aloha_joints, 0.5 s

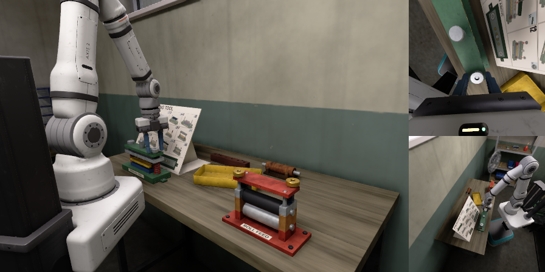R joints 13 8 142 -1 30 -53, 365 -73 125, 0 -1 -100, 64 -77 1, 39. Torso joints 540. Base. Camera -494 -453 402, 95 20 -25, 20 -98 -5
[0.231, 0.145, 2.475, -0.009, 0.519, -0.922, 0.36, 0.540, 0.000, 0.000, 0.000]

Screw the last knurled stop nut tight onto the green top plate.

[0.231, 0.148, 2.474, -0.009, 0.517, -0.921, 0.00, 0.540, 0.000, 0.000, 0.000]
